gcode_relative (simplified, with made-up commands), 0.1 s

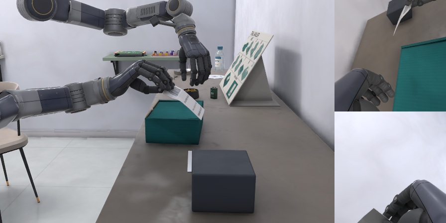R 538 -51 171, 93 4 -37, 37 4 93, 0, tips 15 41 123, 21 52 125, 4 51 125, -12 48 120, -27 49 110. L 559 203 145, -7 6 -100, -59 80 9, 45, tips 15 -16 124, 21 -77 125, 4 -77 126, -13 -78 122, -28 -79 109. Base. Camera 691 -909 342, -17 95 -26, 98 18 -1

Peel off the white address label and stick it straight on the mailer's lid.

T1 G91 G1 X-5.0 Y23.1 Z-2.1 A0.0 B-0.3 C-0.4 S0.0
T2 G91 G1 X0.0 Y0.0 Z0.0 A0.0 B0.0 C0.0 S45.4
